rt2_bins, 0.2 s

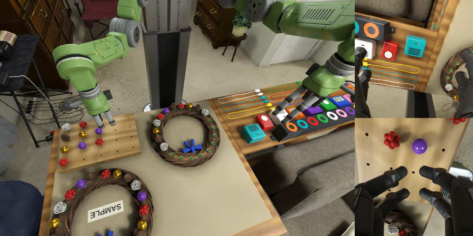R 432 -383 117, 0 1 -100, -98 -21 -1, 15, tips 19 -16 147, 18 16 147, -18 15 147, -18 -15 146. L 643 227 257, 0 0 -100, 19 -98 0, 126, tips 18 74 147, 18 -74 147, -18 -74 147, -18 74 147. Base. Camera 833 -258 627, -54 22 -81, 30 95 6

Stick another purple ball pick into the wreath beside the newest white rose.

0 127 102 118 128 128 122 224 128 128 128 128 128 128 128 128 128 128 128 128 128 128 128 128 128 128 0 128 128 128 128 128 128 128 128 128 128 128 128 128 128 128
